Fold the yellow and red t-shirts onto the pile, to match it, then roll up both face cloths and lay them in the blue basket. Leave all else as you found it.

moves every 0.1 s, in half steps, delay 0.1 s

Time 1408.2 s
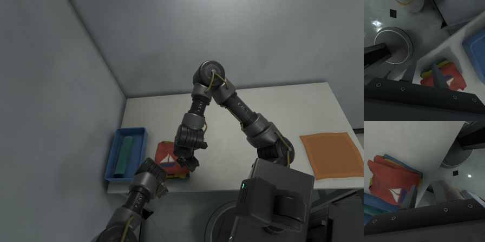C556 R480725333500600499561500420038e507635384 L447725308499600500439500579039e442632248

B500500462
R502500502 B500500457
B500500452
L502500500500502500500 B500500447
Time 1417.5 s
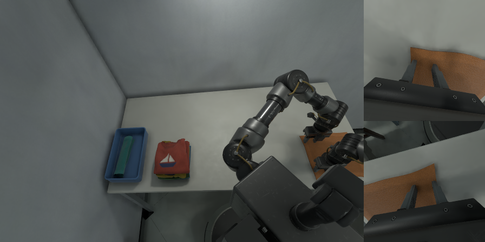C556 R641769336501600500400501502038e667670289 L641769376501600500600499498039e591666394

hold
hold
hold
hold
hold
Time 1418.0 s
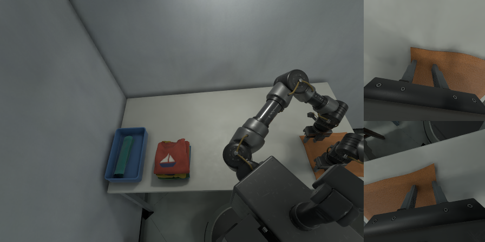C556 R641769336501600500400501502038e667670289 L641769377501600499600499498039e591666394

R500502500 L500502500
R500504500 L500504500502500502500
hold
R500504500500500502497 L500504500500500500496
hold
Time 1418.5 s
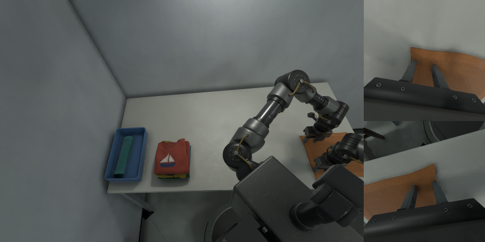C556 R640769335501600500400501502038e667670289 L641769377500600501600500498039e592666393

R500506500 L500506500
hold
hold
hold
R500506500498500500497
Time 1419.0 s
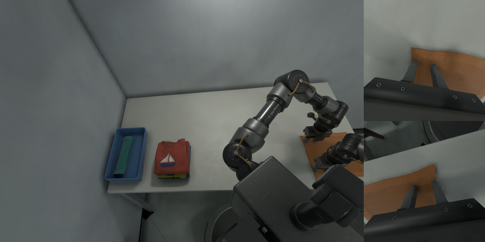C556 R640769336500600501400500502035e668670289 L641769377500600500600500498035e592666394

hold
R500506500500500500497 L500506500500500500495
hold
hold
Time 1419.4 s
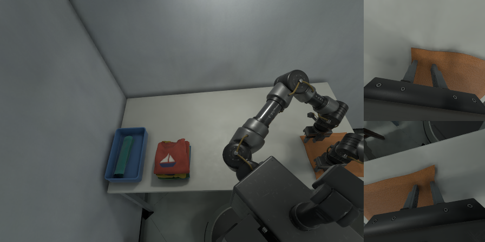C556 R640769336500600500400500502030e667670289 L641769377501600500600499498030e592666394

hold
R500504500498500500495 L500506500500500500495
hold
R500506500 L500506500500500500497
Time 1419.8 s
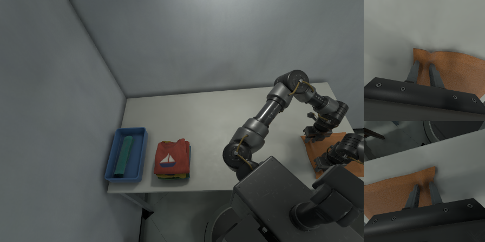C556 R640769336500600500400500502025e667670289 L641769376501600500600499498025e592666394

hold
R500506500500500502495 L500506500500500500497
hold
R500506500500500500495 L500506500498500500495
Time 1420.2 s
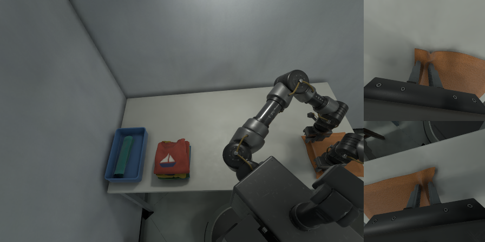C556 R640769336500600500400500502020e667670289 L641769376501600500600499498020e592666394

hold
R500506500500500500495 L500506500500500500495
hold
R500506500500500502497 L500506500500500502497
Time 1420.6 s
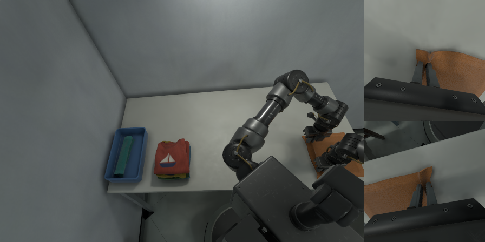C556 R640769336501600500400501502011e667670289 L641769376501600500600499498010e591666394

hold
hold
hold
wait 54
R502478500498500502500 L500480502498500502500
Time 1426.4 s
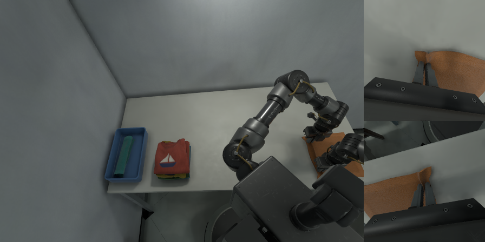C556 R640769336500600501400500502007e668670289 L641769376500600500600500498006e592666393

R502450500499500504500 L502452502499500504500
R504430499499500506495 L504430501499500506495
R501426496499500506500 L502424498499502506500
R502426498500500508500 L502424498499502506500
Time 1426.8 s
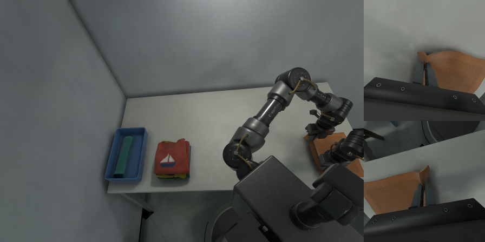C556 R641761336498600500400498502006e669665287 L642761377498600500600502498006e591661392

R502432500499500506500e504454479 L502432502501500506500
R502456500499500504500e499468488 L502456502
R500482500e499484494 L500482500501500504500
hold
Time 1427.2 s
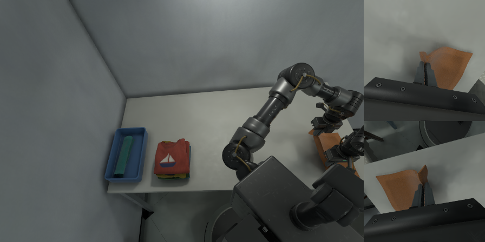C556 R641748335494600500400494502004e669657283 L642748377494600500600506498004e591653390

hold
hold
hold
hold
hold
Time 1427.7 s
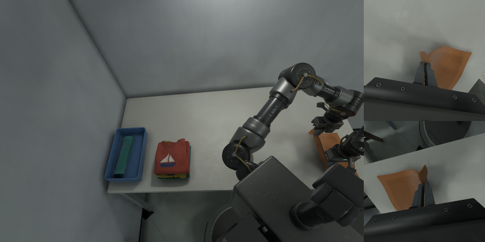C556 R641748335494600500400494502004e669657283 L642748376493600500600507498004e591653389

R499468488498492502500 L491470488500492502500
R497436476499486504500 L480438474498486502500e480456494
R495416468499482504500 L471416461498482502500
R490422463499482504500 L468420456499482504500
R493428465499480504500 L471426457499480504500
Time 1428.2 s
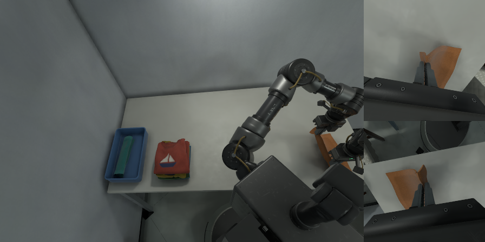C556 R641738332492600499400492494004e670650278 L639738372493600499600507505004e588646388

R495432464499480504500 L471432457499480506500
R494436462499480504500e500450461 L468438454499480504500e475444481
R493440458499482504500 L463440451499480504500e475442477
R493444457499478504500 L460444447499478504500e474452483
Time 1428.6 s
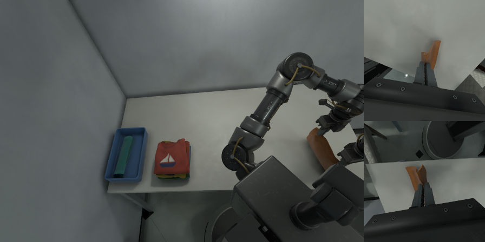C556 R640724325490599497402489482004e671640271 L633725364490599497598510518004e583637386

R492448455499474504500 L460448445499474506500
R494454454497472505500 L459454443499472506500
R492456453497472505500 L459456439497472505500
R491458447497472505500 L456456436497472505500
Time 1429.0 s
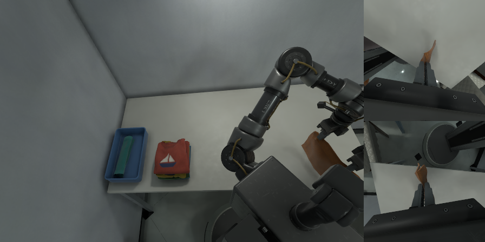C556 R638714316488599495407487466004e671633262 L625714353488599495593513534004e578629383

R490460443499470504500 L451458433497470505500
R492464442499470504500 L451464431499470506500
R493470446499474504500 L453470434499474504500e487484495
R495482464497482505500 L470482455499482504500e491488496
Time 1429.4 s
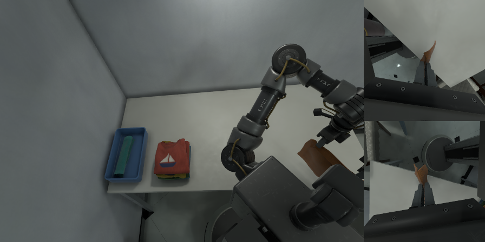C556 R637706305486599492416484449004e672627253 L616706340487599492584515551004e574626383

R497492484498492502500
R500500498
L501502504
hold
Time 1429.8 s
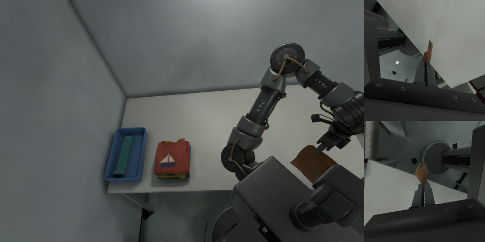C556 R636703300485598490420482442004e673626250 L612704334486599490580517557004e574624382

hold
hold
B500500505
B500500513
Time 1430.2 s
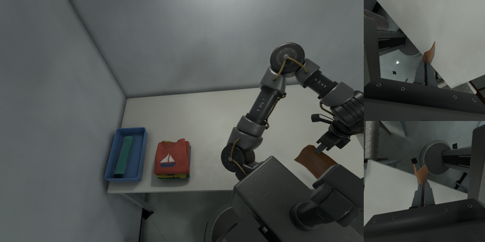C556 R636704300485598490420482442004e673626250 L612704334486599490580517557004e573624382

B500500525
B500500536
L496500503 B500500547
R498500502 B500500555
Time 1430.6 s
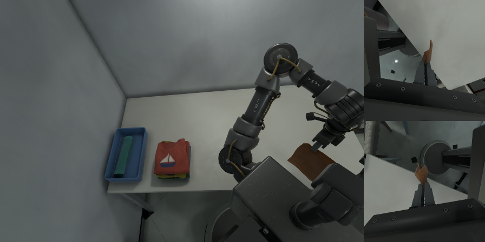C556 R634704305486598489424482438004e673626257 L608704337486598489576517562004e566624383

B500500563
B500500571
R498498500 B500500575
L496500501 B500500580
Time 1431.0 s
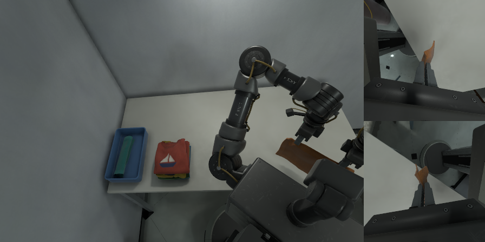C556 R624704319488598486436482425004e672626279 L593704346488598487564517575004e544624384

B500500584
B500500585
B500500584
B500500583
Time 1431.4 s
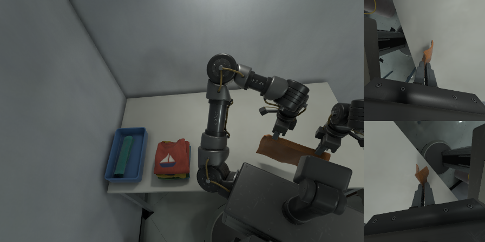C556 R609704334492598484455482412004e664626306 L572704353492598485545517588004e516624378

B500500579
B500500574
B500500570
B500500561
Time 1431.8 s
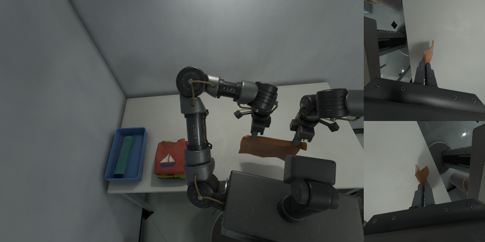C556 R593704344495598483474482405004e651626330 L553704355495598483526517595004e490624367

B500500554
L502500500 B500500543
R504500499 B500500534
B500500523
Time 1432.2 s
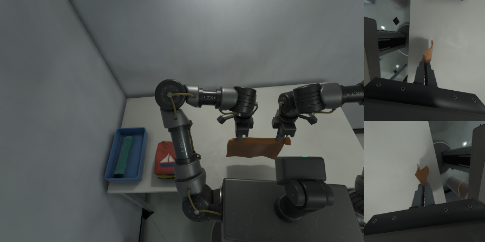C556 R577704350498598482492482402004e639626345 L536704353498598483508517598004e474624355

R504500499 L502498500 B500500512
hold
hold
hold
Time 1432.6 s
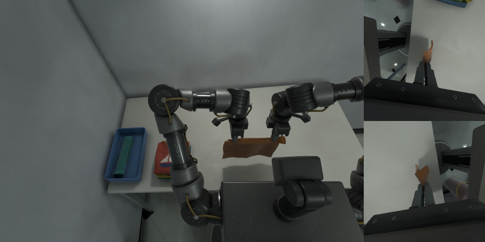C556 R573704351499598482496482402004e636626348 L532704352499598483504517598004e470624352

L500500500
hold
hold
R500500500500500500500
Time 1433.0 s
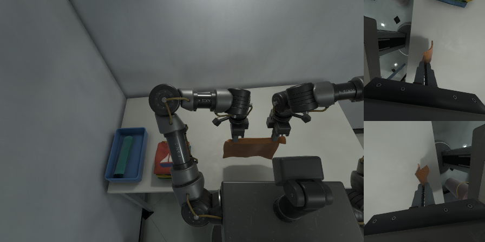C556 R573704351499598482496482402004e636626348 L532704352499598483504517598004e470624352

hold
hold
hold
hold
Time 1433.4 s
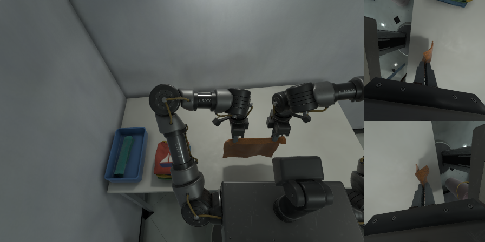C556 R573704351499598482496482402004e636626348 L532704352499598483504517598004e470624352

hold
hold
hold
hold
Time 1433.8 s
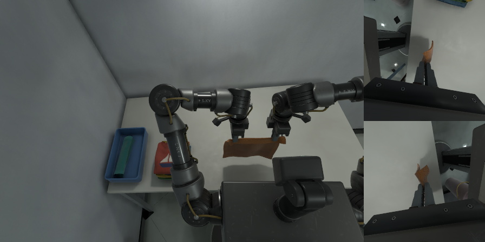C556 R573704351499598482496482402004e636626348 L532704352499598483504517598004e470624352

hold
hold
hold
hold
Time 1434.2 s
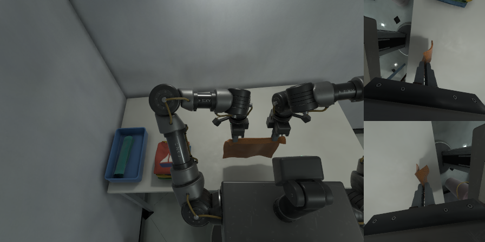C556 R573704351499598482496482402004e636626348 L532704352499598483504517598004e470624352

hold
hold
hold
hold
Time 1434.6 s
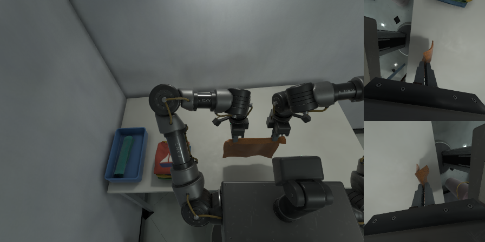C556 R573704351499598482496482402004e636626348 L532704352499598483504517598004e470624352

hold
R502512498496500501500 L502512498496500501500
R501526496492500502500 L501526496492500500500
R502534498490498500500 L502534498490500500500
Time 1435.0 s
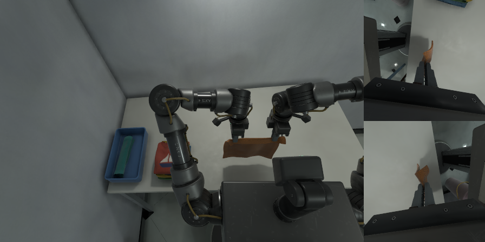C556 R573704350499598481496481402004e636627349 L532704352499598482504518598004e471625352

R502534502492498500500 L500534502490498500500
R501534506 L499534506
R501534512 L501534512
R502534528 L501532526
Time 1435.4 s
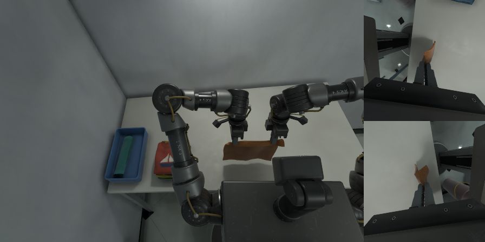C556 R573711351499597476496476403004e636632353 L532711352499597476504524597004e471630357

R502534538 L502534538
R504536546 L502536547
R502536549 L500538549
R504536546 L502536547
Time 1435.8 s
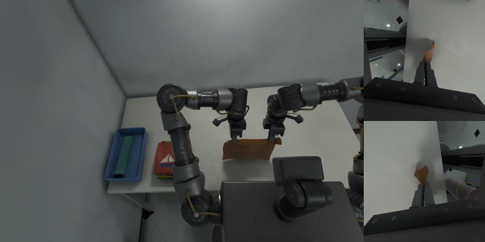C556 R574718357499597476496476403004e634636356 L533718359499597476504524597004e473635360

R501536545 L501536545502500502500
R503538544502500500500e484516512 L501538545504500501500e517516513
R503538544504500499500 L501538545e517518513
R502538547 L502538547e515522513
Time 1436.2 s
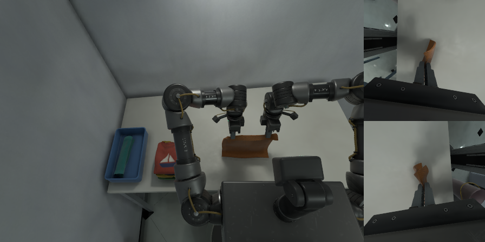C556 R574725367499597476496476403004e631641359 L533725368499597477504523597004e477639364

R502538547 L502538547502498500500e517524515
R502536547502498502500 L502538547504500499500
R504536546504500501500 L502536547504500501500
R503536544506500501500 L501534545506500501500
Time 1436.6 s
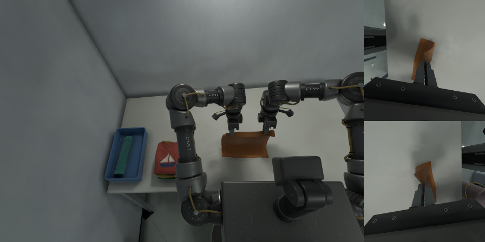C556 R574733376499597478496478403004e628645362 L533733377499598478504522598004e480644366

R501534545508500498500 L501534545506498501500
R501534545508498498500 L501534545508498500500
R501532545508498498500 L501534545508500500500
R503532544508500500500 L501532545508500500500
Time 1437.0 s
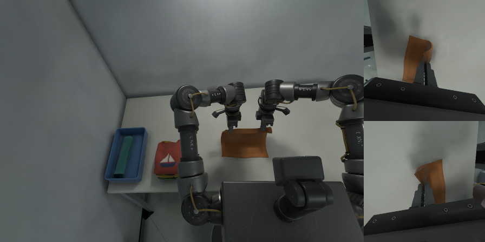C556 R575740385499598482496482402004e624650364 L534740386499598482504518598004e484649369

R503530542508500500500 L503530542508500498500
R502530540510500500500 L502530540510498500500
R502530536510500500500 L502528536510500500500
R502528536516500501500 L501530535516500499500
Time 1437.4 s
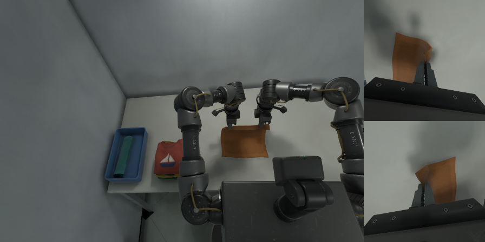C556 R575746392499599486496486401004e621654366 L534746394499599486504514599004e487653371

R502528536522500499500 L502528536522500497500
R501528535527498501500 L502528536528498496500
R501528533529500500500 L501526533528500498500e488510502
R502524528529500502500 L499524527530500498500e488506501
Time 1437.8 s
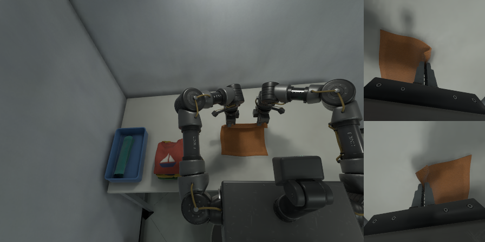C556 R575752401499600500496500400004e622658367 L535752402500600500504500600004e486657372

R503520522529500500500e510502500 L501520522528500498500e488504501
R503516514531500500500 L501516514530500496500e482502500
R500512508535500501500 L500514508534500495500
R500512502535498501500 L498512502536502496500
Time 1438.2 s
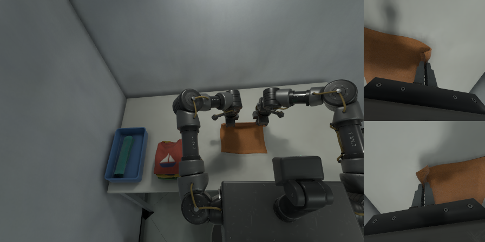C556 R576757405499598519496519402004e624659367 L535757407502598519504481598004e484658372

R500508500535498501500 L500508500534502497500
R502508500535498501500 L500506500534502497500
R502506498535500501500 L500506498534500495500
R500506498535500501500 L499508496536500495500
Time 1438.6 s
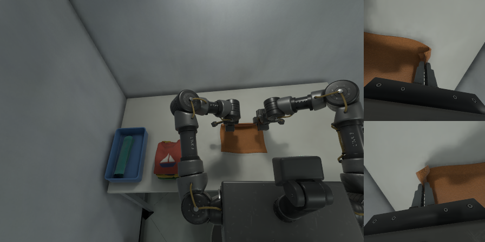C556 R576759406498591541497541409004e626660367 L535759407505591541504459591004e482659372

R499506496537498500500 L499506496536500496500
R501504496537498500500 L499504496536502498500
R501504494537498500500 L499504496536502498500e522538510
R501504494537500500500e457540509 L499504494536502498500
